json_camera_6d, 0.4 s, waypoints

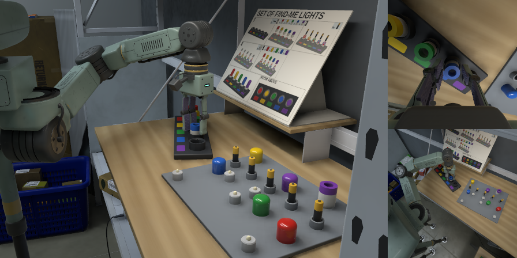R 7 -9 998, 0 94 33, 67 24 -71, 43. Base. Camera 376, -1 -94 -33
{"arm": {"position": [0.007, -0.009, 0.998], "rotation": [0.746, -0.221, 0.628, 0.666, 0.241, -0.706], "gripper": 0.043}, "base": [0.000, 0.000, 0.000]}

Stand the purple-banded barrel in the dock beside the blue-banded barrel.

{"arm": {"position": [0.007, -0.028, 0.991], "rotation": [0.750, -0.221, 0.624, 0.662, 0.238, -0.711], "gripper": 0.043}, "base": [0.000, 0.000, 0.000]}
